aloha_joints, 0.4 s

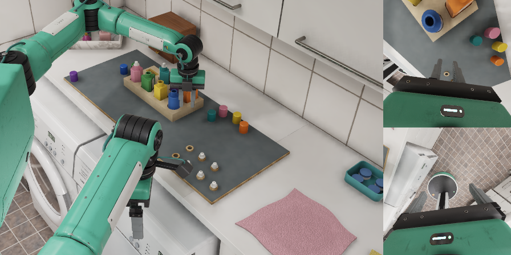R joints 112 45 -89 117 -69 97 -106, 471 -172 306, 0 0 -100, 0 -100 0, 110. L joints 95 72 -98 101 -90 86 -63, 549 470 123, 0 0 -100, 100 -2 0, 26. Torso joints 690. Base. Camera 572 -866 1101, 0 78 -63, 100 3 3
[1.652, 1.264, -1.711, 1.759, -1.565, 1.502, -1.094, 0.24, 1.953, 0.786, -1.554, 2.044, -1.199, 1.699, -1.856, 1.00, 0.690, 0.000, 0.000, 0.000]

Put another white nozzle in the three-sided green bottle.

[1.608, 1.067, -1.735, 1.747, -1.582, 1.432, -0.909, 0.24, 1.951, 0.787, -1.555, 2.047, -1.201, 1.697, -1.855, 1.00, 0.691, 0.000, 0.000, 0.000]
